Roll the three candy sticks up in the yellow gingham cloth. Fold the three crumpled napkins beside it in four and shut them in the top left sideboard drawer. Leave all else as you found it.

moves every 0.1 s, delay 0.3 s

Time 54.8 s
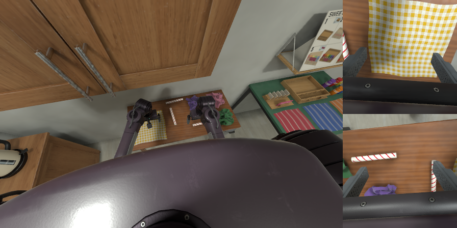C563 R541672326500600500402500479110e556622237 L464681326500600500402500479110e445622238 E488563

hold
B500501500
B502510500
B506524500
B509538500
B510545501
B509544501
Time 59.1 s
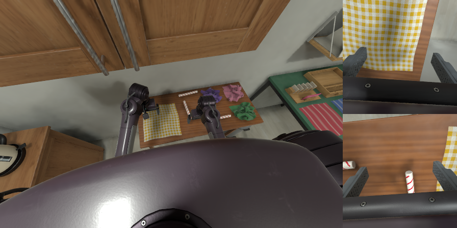C563 R541672326500600500402500480110e556622237 L465654327500600500402500480110e451622240 E488563

hold
R500499499500500500497
hold
R499499499500500500497
hold
R500500499500500500497
hold
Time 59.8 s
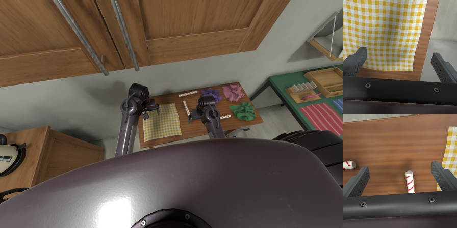C563 R542672326500600500402500480102e556622237 L465654327500600500402500480110e451622240 E488563

R500499499501500500497
hold
R500499499500500500497
R499500499
R499500499500500500497
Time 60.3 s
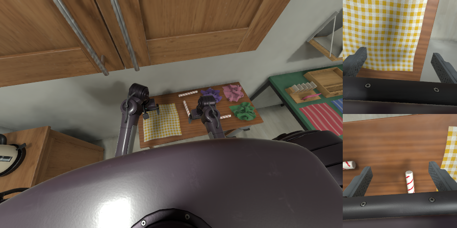C563 R541672326500600500402500480095e556622236 L465654327500600500402500480110e451622240 E488563

hold
R500499499500500500497
hold
R500499499500500500497
hold
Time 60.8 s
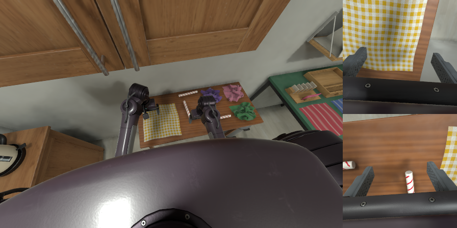C563 R541672326500600500402500480089e556622236 L465654327500600500402500480110e451622240 E488563

R500499499500500500497
hold
R499500499500500500497
hold
R500499499500500500497
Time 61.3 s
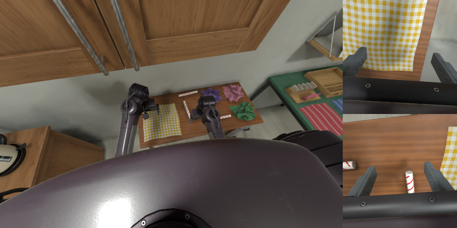C563 R542672326500600500402500480080e556622236 L465654327500600500402500480110e451622240 E488563

R500499499
R500499499501500500497
hold
R500500499500500499497
hold
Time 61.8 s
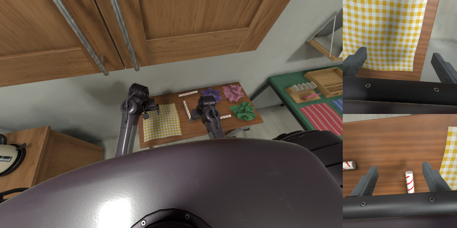C563 R541672326500600499402499480074e556622237 L465654327500600500402500480110e451622240 E488563

R499499499500500500497
hold
R500499499500500500497
hold
R500500499500500500497
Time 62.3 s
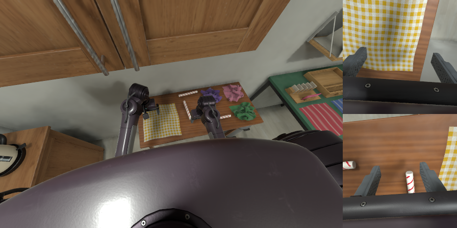C563 R541672326500600500402500480065e557622237 L465654327500600500402500480110e451622240 E488563

hold
R499499499500500500497
hold
R500499499500500500497
hold
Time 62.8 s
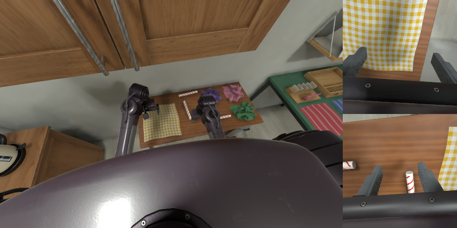C563 R542673326500600500402500480057e557622237 L465654327500600500402500480110e451622240 E488563

R499499499500500500497
hold
R500500499501500500497
hold
R500499499500500500497
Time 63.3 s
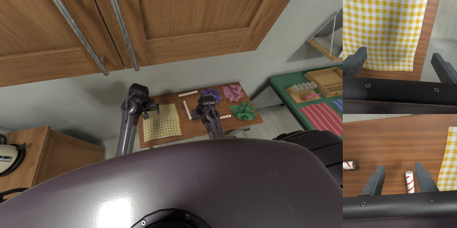C563 R541672326500600499402500480050e557622237 L465654327500600500402500480110e451622240 E488563

hold
R499499499500500500497
hold
R500500499500500500497
hold
